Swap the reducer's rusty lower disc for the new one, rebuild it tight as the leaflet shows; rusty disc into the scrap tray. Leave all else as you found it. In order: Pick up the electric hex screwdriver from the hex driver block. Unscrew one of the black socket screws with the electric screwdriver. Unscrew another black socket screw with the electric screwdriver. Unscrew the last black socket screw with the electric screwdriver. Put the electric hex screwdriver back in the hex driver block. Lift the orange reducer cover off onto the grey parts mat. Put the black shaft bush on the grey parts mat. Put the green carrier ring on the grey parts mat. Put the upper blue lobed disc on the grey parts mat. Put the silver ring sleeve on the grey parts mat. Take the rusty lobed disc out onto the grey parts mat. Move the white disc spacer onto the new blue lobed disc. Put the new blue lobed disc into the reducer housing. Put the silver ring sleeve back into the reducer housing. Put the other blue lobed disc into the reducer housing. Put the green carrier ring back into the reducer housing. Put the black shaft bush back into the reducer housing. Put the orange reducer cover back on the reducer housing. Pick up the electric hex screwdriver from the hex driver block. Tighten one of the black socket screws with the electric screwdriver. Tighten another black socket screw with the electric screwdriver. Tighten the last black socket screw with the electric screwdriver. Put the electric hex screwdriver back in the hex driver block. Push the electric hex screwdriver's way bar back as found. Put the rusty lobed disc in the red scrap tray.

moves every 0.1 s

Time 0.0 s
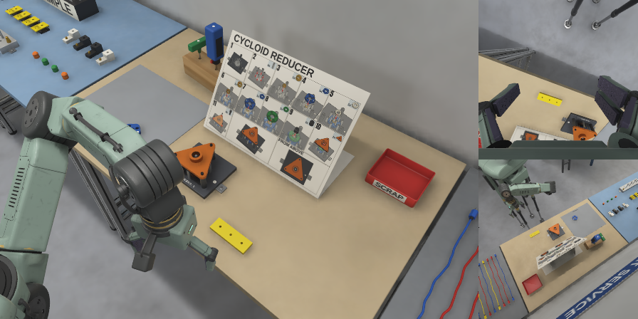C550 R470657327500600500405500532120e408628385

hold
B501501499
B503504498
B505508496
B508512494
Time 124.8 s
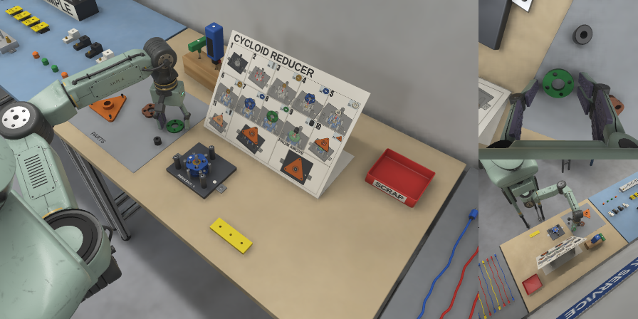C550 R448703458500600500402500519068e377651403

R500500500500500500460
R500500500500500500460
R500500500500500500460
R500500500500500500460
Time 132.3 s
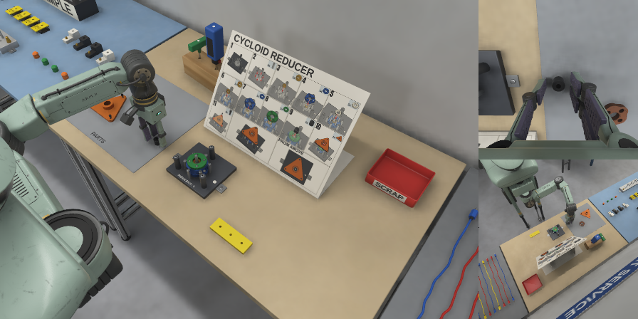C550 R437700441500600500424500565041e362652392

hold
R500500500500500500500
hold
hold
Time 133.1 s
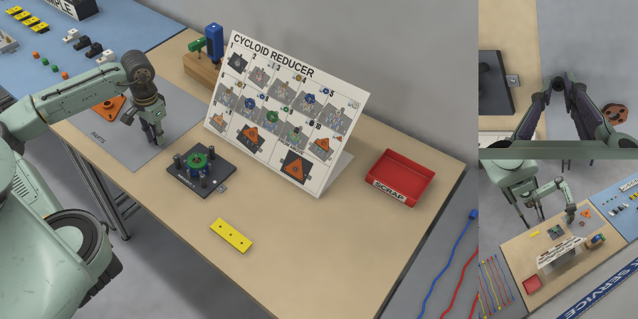C550 R437701441500600500424500565020e362653392

hold
hold
hold
R500492500
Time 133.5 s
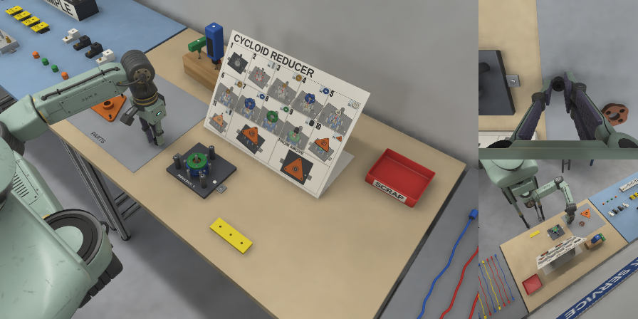C550 R437700441500600500424500565020e362653392

R500482500
R502465498e505481499
R506454494e508474499
R517452485e513472501
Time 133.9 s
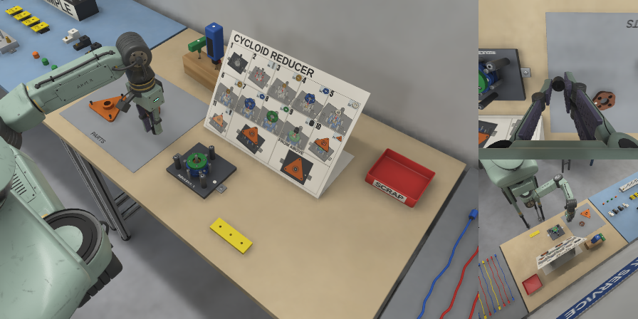C550 R439685439500600500424500565020e364646391

R528460476e516476504
R537476468e519480507
R543489463e520484509
R545499461e522488511
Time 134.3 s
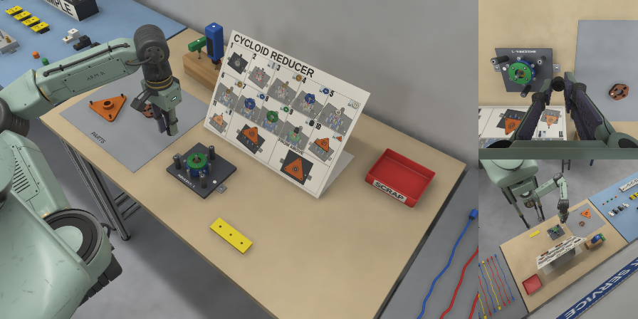C550 R454676426499600501424499565020e371637394

R544503462e524489512
R538508468e522493511
R530513474e518497510
R517513486e509501506
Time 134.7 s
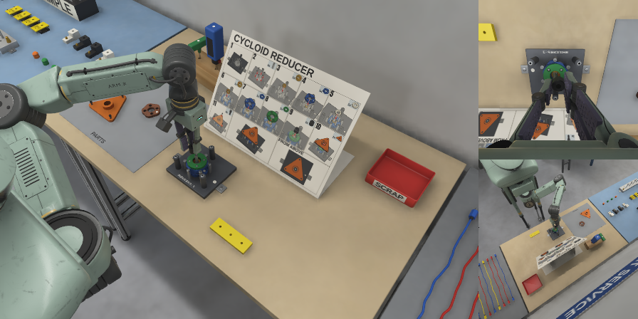C550 R468679414499600500424499565020e381633398

R506508496
R500504500
hold
hold
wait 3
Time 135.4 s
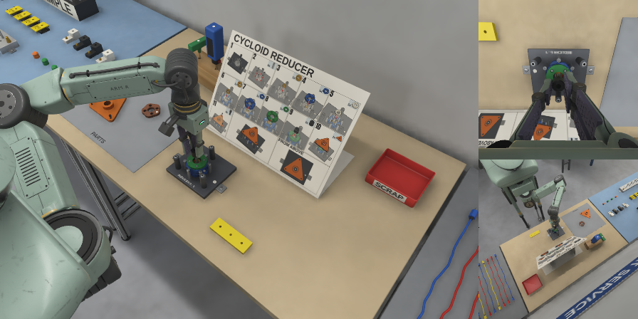C550 R469681413500600500424500565020e381634399

R500502501
R500508501
R500515500
R500519499
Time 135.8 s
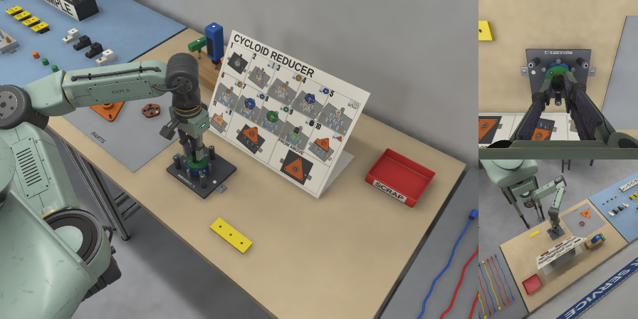C550 R469686413500600500424500565020e381636399

R500518500
R500511500
hold
hold
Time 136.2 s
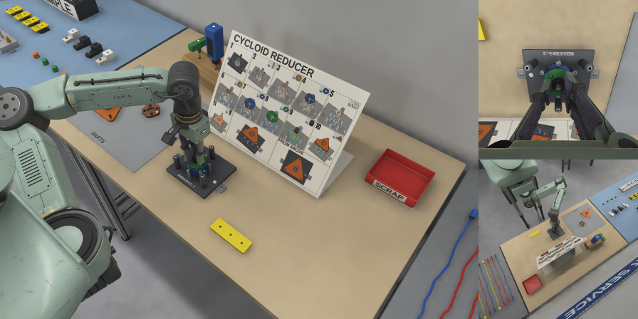C550 R469689413500600500424500565020e380638400

R500500500500500500516
hold
hold
hold
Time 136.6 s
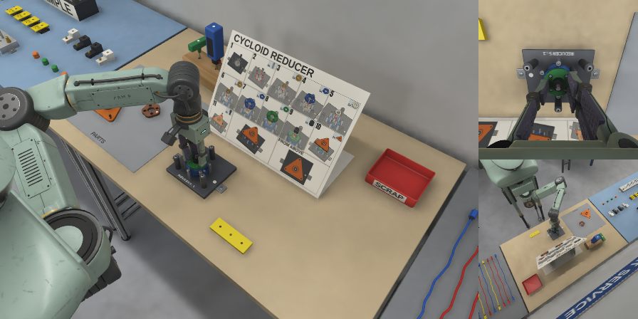C550 R469689413500600500424500565036e380638400

hold
hold
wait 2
R500489500
R498478502e500489495
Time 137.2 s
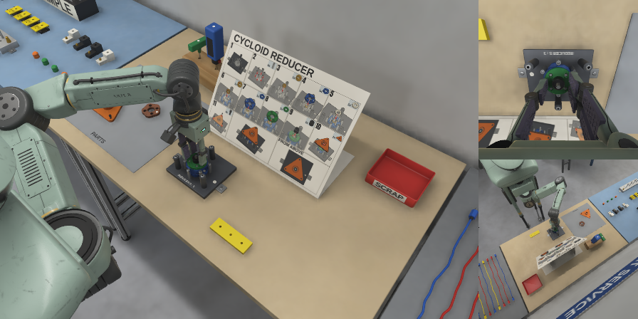C550 R469687413500600500424500565036e380638400

R490474509e495490492
R479479518500500500503e488497491
R469487527e481504490
R461493533500500500506e478508489
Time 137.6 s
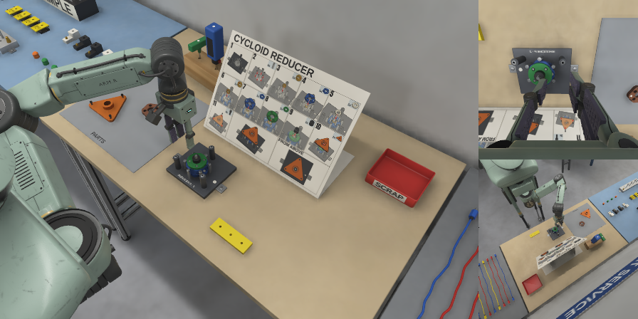C550 R460679421500600500424500565040e376636396

R458498536e478511489
R456500538500500500504e480511489
R458501537e484509491
R457500537500500501504e487509493
